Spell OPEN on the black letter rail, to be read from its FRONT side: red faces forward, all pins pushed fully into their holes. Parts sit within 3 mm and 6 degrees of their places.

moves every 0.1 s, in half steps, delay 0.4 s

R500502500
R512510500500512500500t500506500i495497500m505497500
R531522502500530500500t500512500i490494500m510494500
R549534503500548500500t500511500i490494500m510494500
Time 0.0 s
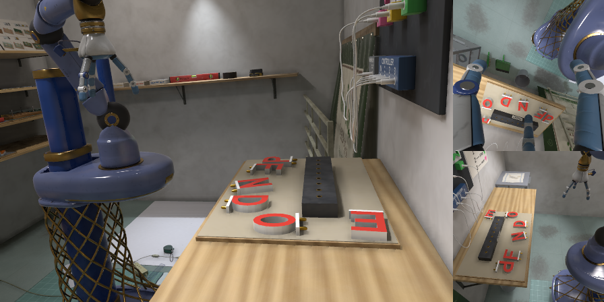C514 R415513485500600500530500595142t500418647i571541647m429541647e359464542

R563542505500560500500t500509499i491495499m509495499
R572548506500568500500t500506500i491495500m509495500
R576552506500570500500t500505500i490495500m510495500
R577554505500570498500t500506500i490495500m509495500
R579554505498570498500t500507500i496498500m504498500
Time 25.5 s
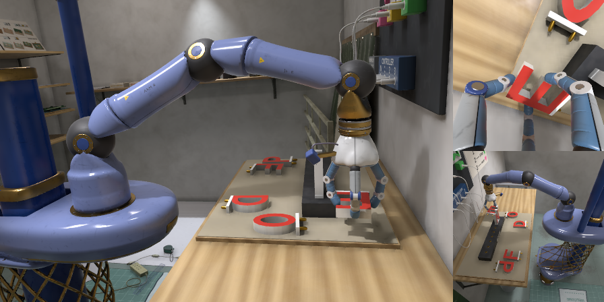C514 R554576419500600501530499595060t500466646i533520647m464521647e485494458

R410462553492492483500e380408535
R419454570482484470500
R431452582473478463500
R445456580468476462500
R462468572467474468500
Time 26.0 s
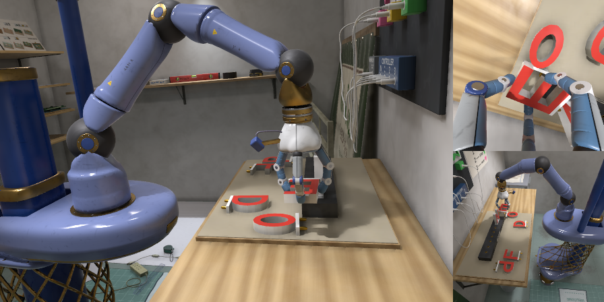C514 R531569425504600499529500596060t500466646i533520647m464521647e470476466

R477478564468474474500
R486484560467474478500
R494486561462472477500
R503484562454468474500
R513486563448464473500
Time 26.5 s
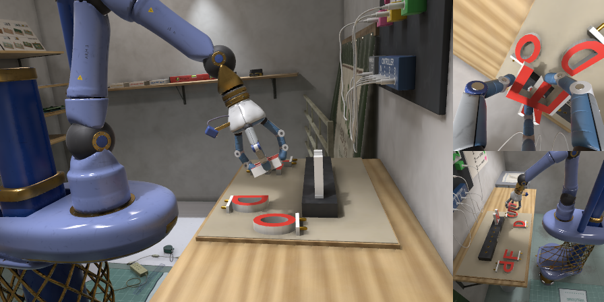C514 R517557444537590479511518598060t500467646i533520647m464521647e430457467

R521492562446464475500
R528498557446464477500
R536502554447464479500
R541506551445466479500
R549510548444466477500
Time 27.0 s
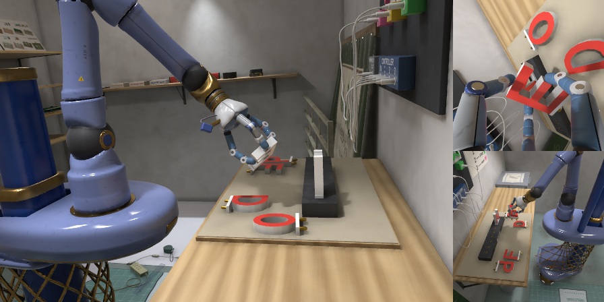C514 R517553459563567462492555583060t500467646i533520647m464521647e422455462

R557514545444466477500
R564518540444466477500
R571522534446468475500e562590612
R577524532448468475500e569606601
R563522519463476481500
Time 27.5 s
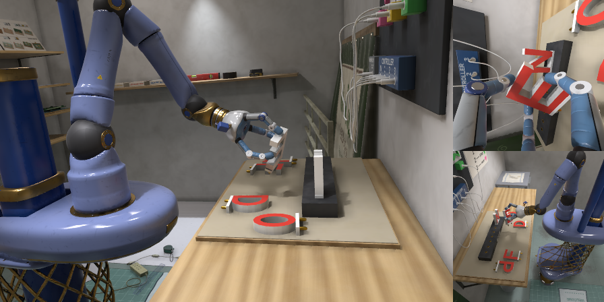C514 R529553474587529461486592538060t500467646i533520647m464521647e434465495

R543518506482488490500
R526510496
R518506496
R510502497
hold
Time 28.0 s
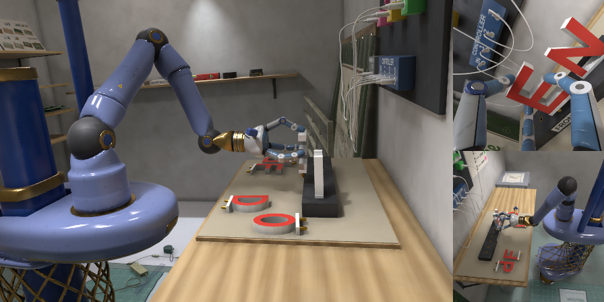C514 R545558480597502476498600501060t500467646i533520647m464521647e449486516

hold
hold
R512504500
R522506499
R532510496
R532510496
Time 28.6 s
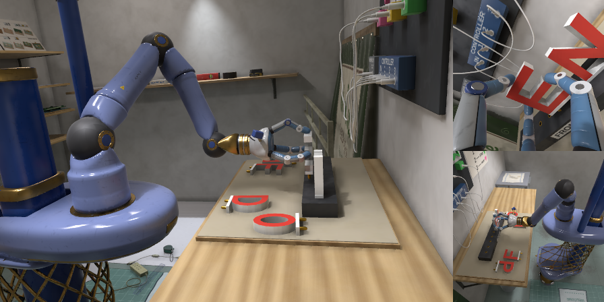C514 R547558480597502477498600500060t500467646i533520647m464521647e451488516

R522514497
R510518499
R504518501
R502514502
hold
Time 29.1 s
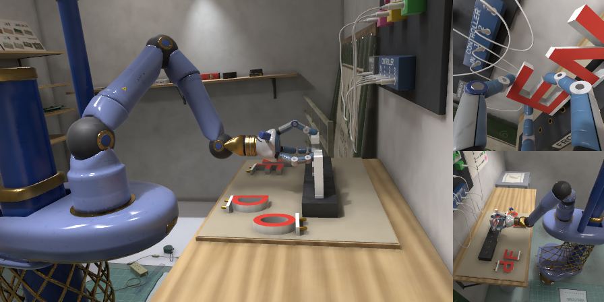C514 R552560479597502476498600500060t500467646i533520647m464521647e454490516

R502504502
hold
hold
R502508502
R502514502
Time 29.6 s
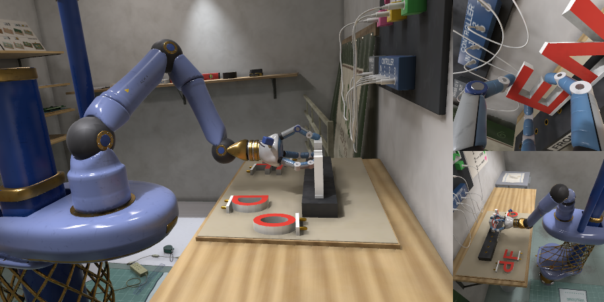C514 R553563479597502476498600500060t500467646i533520647m464521647e456493517

R504518501
R504518501
R502512502
hold
hold
Rt500489500i508504500m491505500
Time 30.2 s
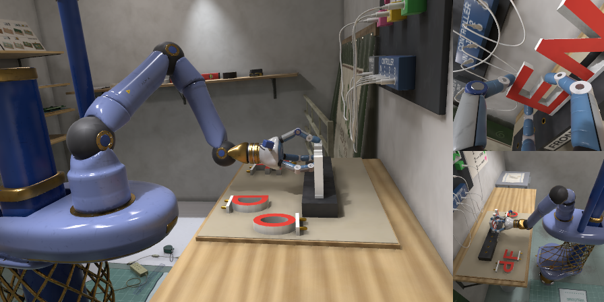C514 R553565479597502476498600500060t500467646i533520647m464521647e457495518

Rt500483499i512507500m486508500
Rt500483499i513508500m485509500
Rt500492499i508505499m491505499
Rt500503501i500500499m501500500
Rt500507501i496497500m505498500
Rm505497500
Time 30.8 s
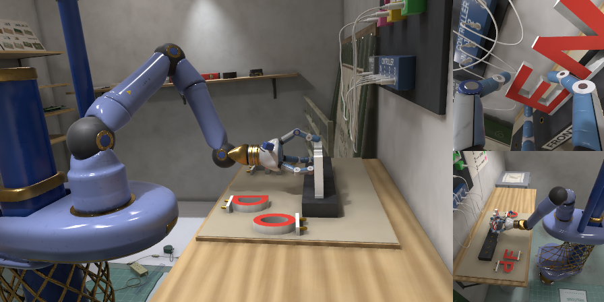C514 R553566479597502476498600500080t500454646i540524647m456525647e458496518

hold
Rm502499500
Rt500501500
hold
hold
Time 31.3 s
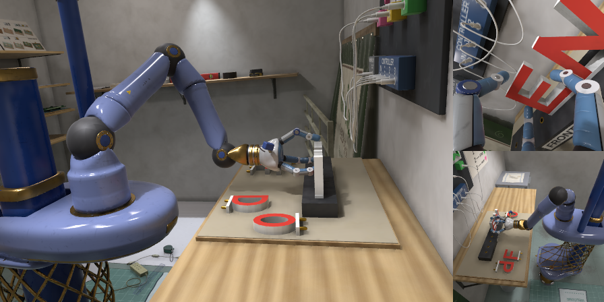C514 R553566479597502476498600500080t500456647i541524647m455526647e458496518

R484500504t500491500i504502500m499501500
R465498507502502502500t500486500i509505500m494503500
R448496501509516509500t500486500i510506500m493504500e455460498
R442494492520532515500
R445494481529544520500
R454496472536552523500
R459498469540554523500
